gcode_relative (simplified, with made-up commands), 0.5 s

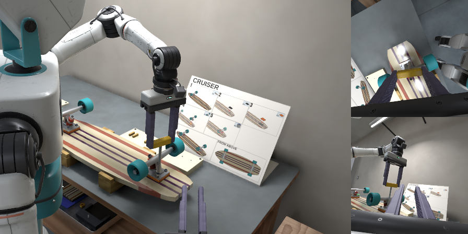R 449 -179 190, 28 88 37, 95 -30 0, 30. L 426 47 210, 0 0 -100, -94 -33 0, 68. Base. Camera 151 -827 748, 30 84 -44, 95 -30 8

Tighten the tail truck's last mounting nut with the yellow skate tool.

T2 G91 G1 X-1.0 Y-0.4 Z-5.2 A0.0 B0.0 C0.0 S58.2
